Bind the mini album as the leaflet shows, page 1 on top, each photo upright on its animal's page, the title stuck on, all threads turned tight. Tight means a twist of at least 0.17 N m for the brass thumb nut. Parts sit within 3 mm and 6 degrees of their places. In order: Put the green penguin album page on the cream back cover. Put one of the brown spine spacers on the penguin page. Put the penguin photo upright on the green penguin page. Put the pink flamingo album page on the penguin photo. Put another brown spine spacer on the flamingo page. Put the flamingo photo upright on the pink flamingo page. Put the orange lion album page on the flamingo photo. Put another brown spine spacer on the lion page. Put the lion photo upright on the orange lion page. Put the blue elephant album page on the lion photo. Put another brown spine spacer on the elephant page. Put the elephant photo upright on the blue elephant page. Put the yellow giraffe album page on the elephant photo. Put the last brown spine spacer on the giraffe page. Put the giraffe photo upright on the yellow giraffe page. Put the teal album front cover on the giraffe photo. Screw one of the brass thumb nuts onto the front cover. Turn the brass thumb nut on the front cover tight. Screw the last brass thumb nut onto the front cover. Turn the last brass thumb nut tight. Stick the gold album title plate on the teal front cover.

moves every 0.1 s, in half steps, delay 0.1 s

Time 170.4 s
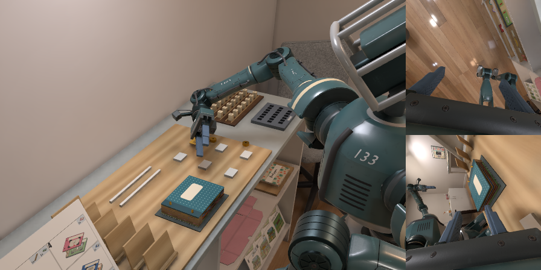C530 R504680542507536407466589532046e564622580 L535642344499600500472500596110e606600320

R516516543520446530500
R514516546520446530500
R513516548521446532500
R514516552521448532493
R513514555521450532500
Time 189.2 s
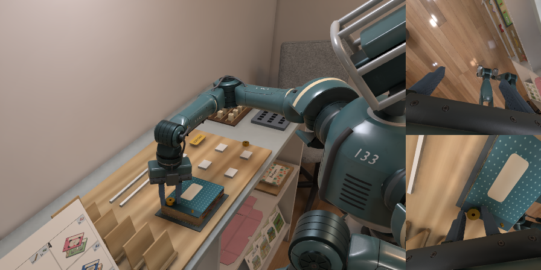C530 R481693493500600500595500532031e522637556 L535642344499600500472500596110e606600320

R500500500500388500500
R500500500500388500500
R500500500498388501500
R500500500498390501500
R500500500501390502500
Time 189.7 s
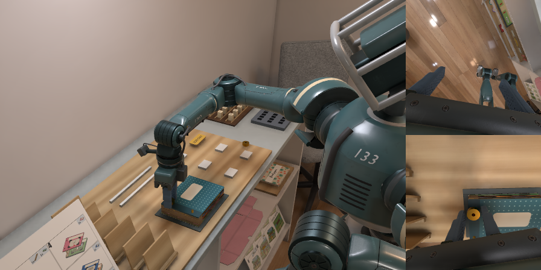C530 R481693493500600500517500598031e522635556 L535642344499600500472500596110e606600320

R500500500501388502500e498492499
R500500500500388500500
R501500502500388500500
R501500502500390500500
R500500500500388500500
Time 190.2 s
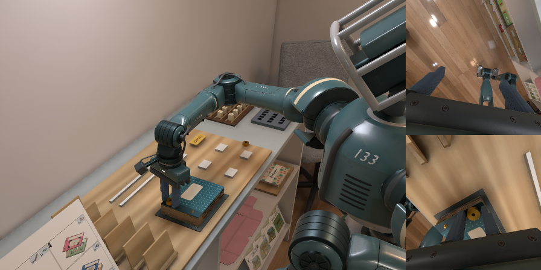C530 R481693493500600500422500563031e522634556 L535642344499600500472500596110e606600320

R500500500500388500500
R500500500500388500500e498490499
R500500500500388500500
R500500500500390500500
R500500500500390500500
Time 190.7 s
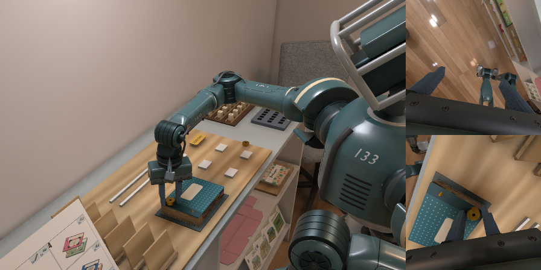C530 R481693493500600500408500462031e521633556 L535642344499600500472500596110e606600320

R500500500500388500500
R500500500500388500500
R500500500500388500500
R500500500500388500500
R500500500500390500500
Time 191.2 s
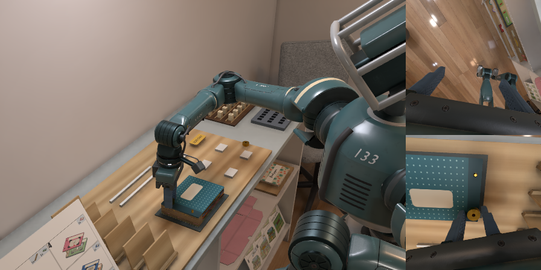C530 R481693493500600500490500401031e522633556 L535642344499600500472500596110e606600320

R500500500500394500500e498490499
R500500500500412500500
R500498500500436500468
R500500500500466500500
hold
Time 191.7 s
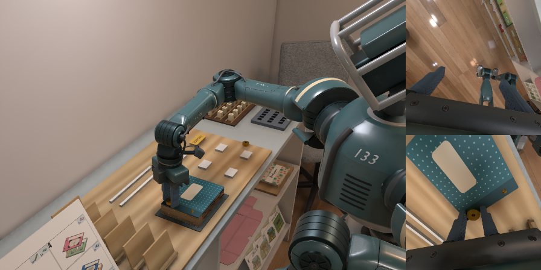C530 R481693493500600500564500423025e521632557 L535642344499600500472500596110e606600320

hold
R500500500500504500500
R500500500500524500500
R500500500500550500500
R500500500500578500500
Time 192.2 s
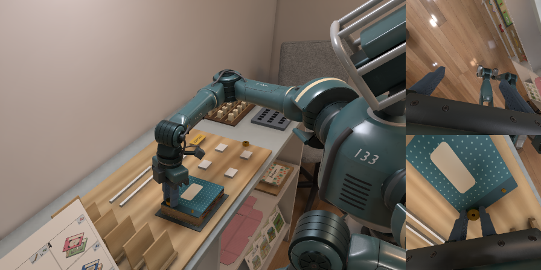C530 R481693493500600500555500416024e521632557 L535642344499600500472500596110e606600320

R500500500500600500500
R500500500500610500500
R500500500500612500500
R500500500500612500500e501496502
R500500500500612500500
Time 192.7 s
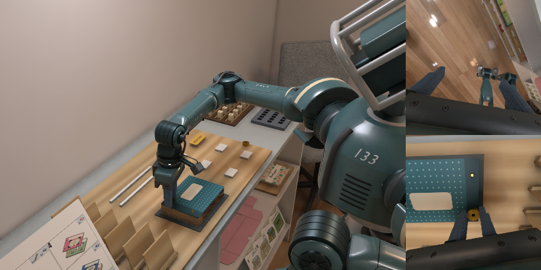C530 R481693493500600500462500408024e521633556 L535643344499600500472500596110e606600320

R500500500500612500500
R500500500500612500500
R500500500500610500500
R500500500500610500500
R501500502500612500500
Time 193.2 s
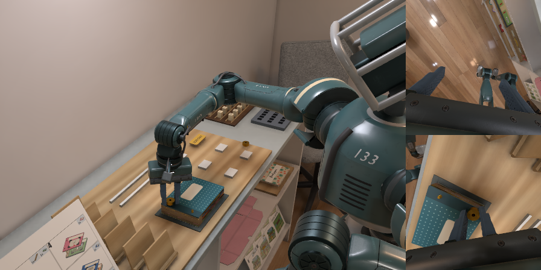C530 R481693493500600500401500488024e521634556 L535642344499600500472500596110e606600320

R501500502500612500500
R501500502500612500500e500498500
R502500499500612500500
R502500499500612500500
R502500501500612500500
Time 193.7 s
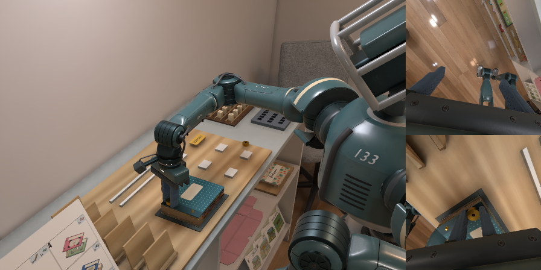C530 R481693493500600500443500582024e521634556 L535642344499600500472500596110e606600320

R502500501500612500500
R502500499500610500500e501496502
R502500499500610500500
R502500499500612500500
R502500499500612500500
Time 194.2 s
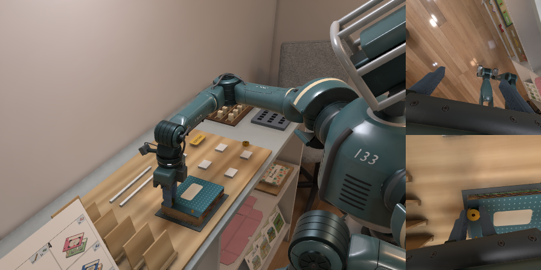C530 R481693493500600500544500590024e522635556 L535643344499600500472500596110e606600320

R502500499500610500500
R502500499500612500500
R502500499500608500500
R502500499500588500500
R499500498500562500500
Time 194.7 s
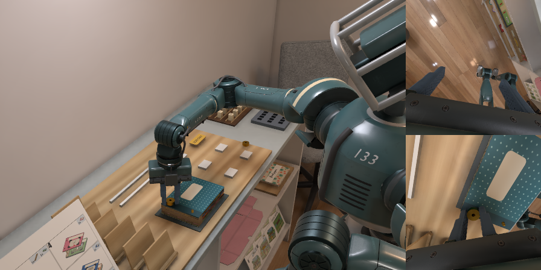C530 R481693493500600500600500508024e522637556 L535642344499600500472500596110e606600320

R499500498500534500500
hold
hold
R500500500500498500510
R500500500500500500508
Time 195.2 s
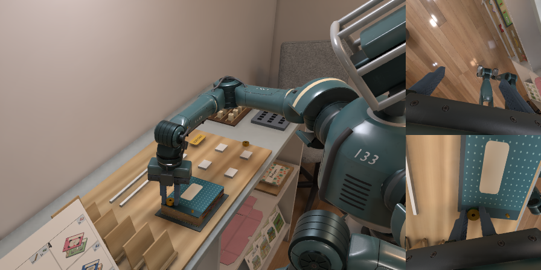C530 R481693493500600500599500486024e522637556 L535642344499600500472500596110e606600320

R500500500500500500500
R500500500
R500500500500496500500
R500500500500476500500e501492504
R500500500500452500500
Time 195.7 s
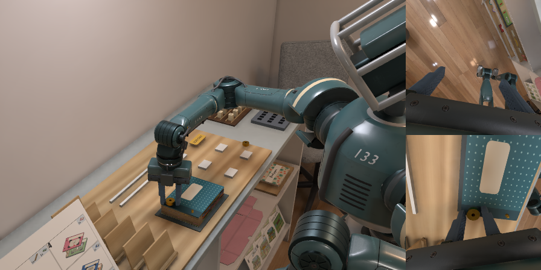C530 R481693493500600500600500490032e522637556 L535642344499600500472500596110e606600320

R500500500500422500500
R500500500500400500500
R500500500500390500500
R500500500500388500500
R500500500500388500500
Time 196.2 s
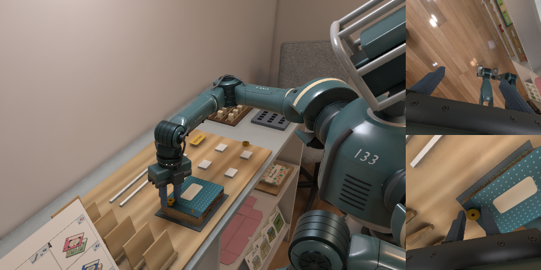C530 R481693493500600500573500569032e522636556 L535642344499600500472500596110e606600320

R500500500498388501500e501490502
R500500500498388501500
R500500500500390500500
R500500500500390500500
R500500500500388500500
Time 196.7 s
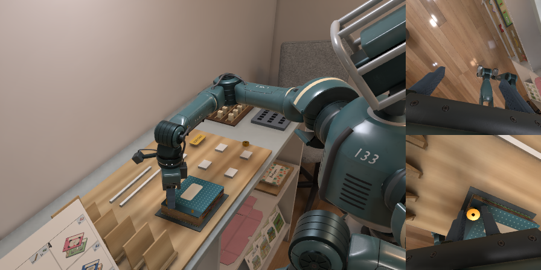C530 R481693493500600500475500597032e522635556 L535643344499600500472500596110e606600320

R500500500501388502500
R500500500501390502500
R500500500500388500500
R500500500500388500500e498488501
R500500500500388500500
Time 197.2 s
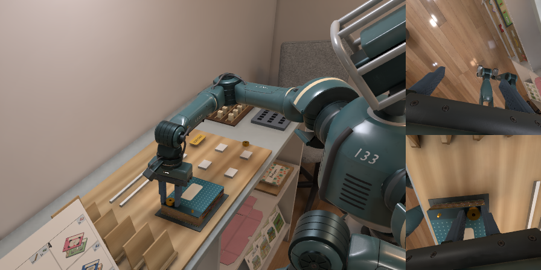C530 R481693493500600500403500524032e522635556 L535643344499600500472500596110e606600320

R500498500500390500500
R500500500500390500500
R500500500500388500500
R500500500500388500500
R500500500500390500500
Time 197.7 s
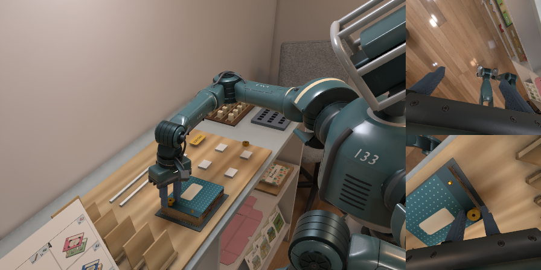C530 R481693493500600500432500426032e521633556 L535642344499600500472500596110e606600320

R500500500500390500500
R500500500500388500500
R500500500500388500500e498490499
R500500500500392500500
R500500500500412500500
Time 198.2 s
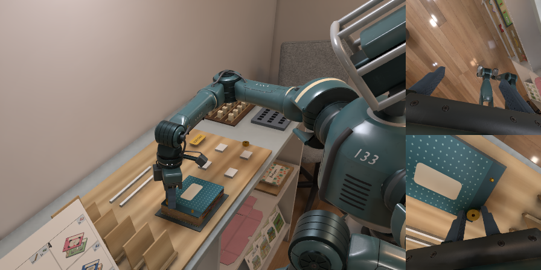C530 R481693493500600500531500405032e521632557 L535642344499600500472500596110e606600320

R500500500500438500468
R500500500500468500500
R500500500500490500500
hold
R500500500500504500500
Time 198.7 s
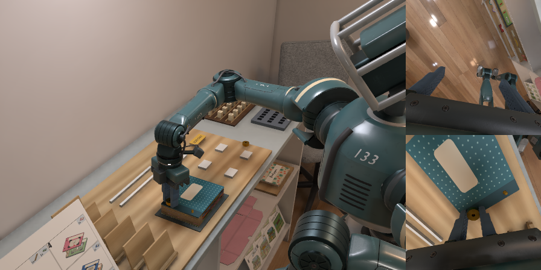C530 R481693493500600500566500425024e521632557 L535642344499600500472500596110e606600320

R500500500500524500500
R500500500500550500500
R500500500500578500500
R500500500500600500500
R500500500500608500500
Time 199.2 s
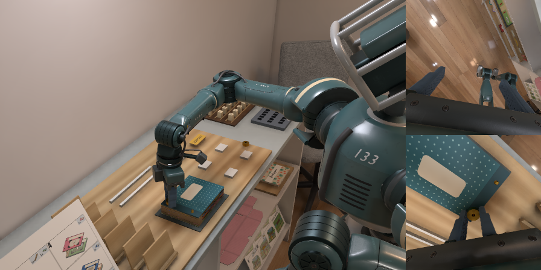C530 R481693493500600500524500403024e521632557 L535642344499600500472500596110e606600320

R500500500500610500500
R500500500500612500500e500500500
R500500500500612500500
R500500500499612498500
R501500502499612498500
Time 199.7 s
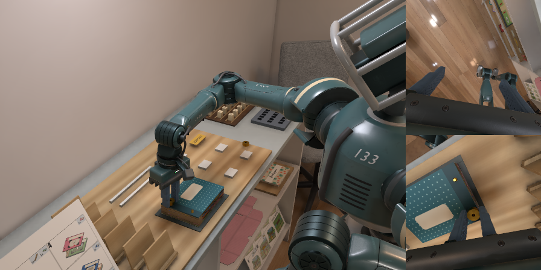C530 R481693493500600500427500431024e521633556 L535642344499600500472500596110e606600320

R501500502500612500500e500498500
R501500502500612500500
R501500502500612500500
R502500499499612498500
R502500499499612498500
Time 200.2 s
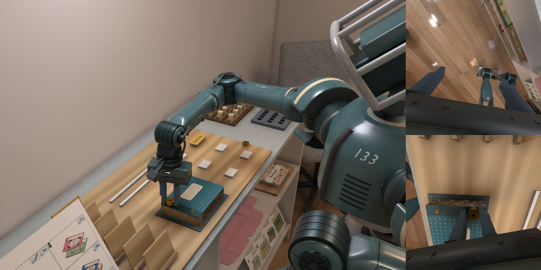C530 R481693493500600500405500531024e522634556 L535643344499600500472500596110e606600320

R502500499499610498500
R502500499499610498500e501496502
R502500499499612498500
R502500499499612498500
R502500499499612498500
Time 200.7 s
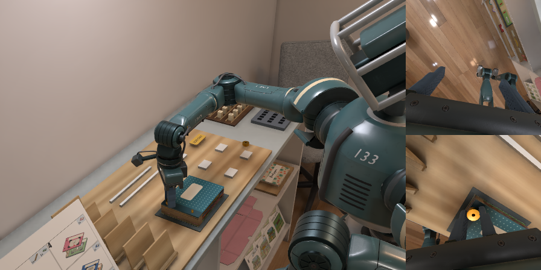C530 R481693493500600500482500598024e522634556 L535643344499600500472500596110e606600320

R502500499498612501500
R502500499498612501500
R502500499499612498500
R502500499498612499500e500498500
R502500499498612501500
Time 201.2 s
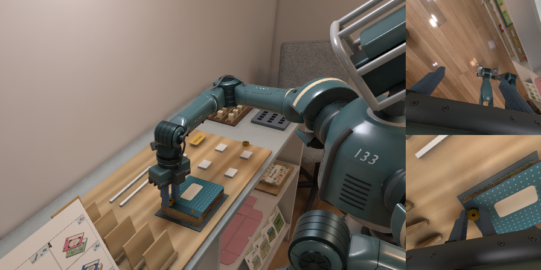C530 R481693493500600500577500563024e522636556 L535642344499600500472500596110e606600320

R502500499500606500500
R502500499500588500500
R502500499500564500500
R502500499500534500500
hold
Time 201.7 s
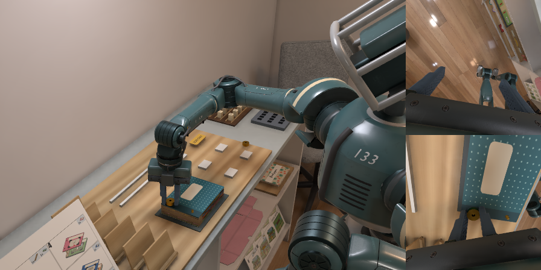C530 R481693493500600500599500488024e522637556 L535642344499600500472500596110e606600320

hold
R499500498500500500510
R499500498500498500508
hold
R500500500
